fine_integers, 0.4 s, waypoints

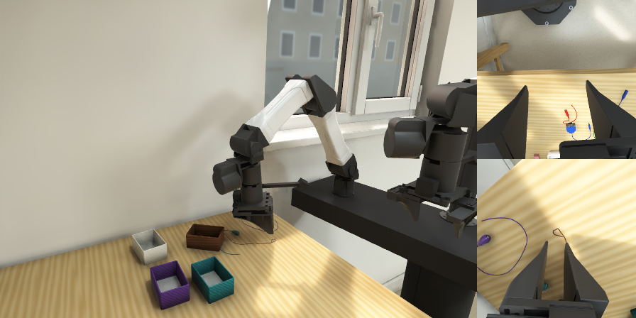R 393 -297 843, -15 -2 -99, 71 70 -12, 22. L 267 41 962, -1 0 -100, 5 100 0, 75. Camera 912 223 1251, -59 -76 -28, -79 61 1
39302,-29657,84270,-11654,-27690,1135,2200,26670,4134,96226,-765,-31286,28,7500

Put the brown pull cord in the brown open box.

38296,-29160,84499,-5897,-30139,623,2200,26659,4122,96198,-766,-31286,27,7500
